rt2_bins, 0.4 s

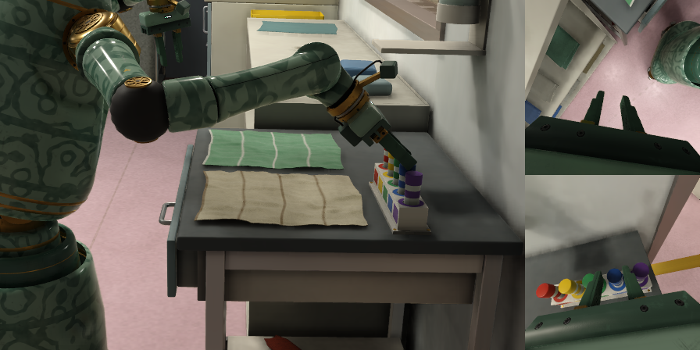R 515 -638 887, 66 -33 -68, -45 -89 -1, 35. L 420 151 922, 17 1 -99, -99 0 -17, 30. Base. Camera -284 -1596 1258, 46 83 -32, 88 -48 3

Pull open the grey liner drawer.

0 122 187 147 163 157 77 174 124 64 130 128 128 128 185 128 128 128
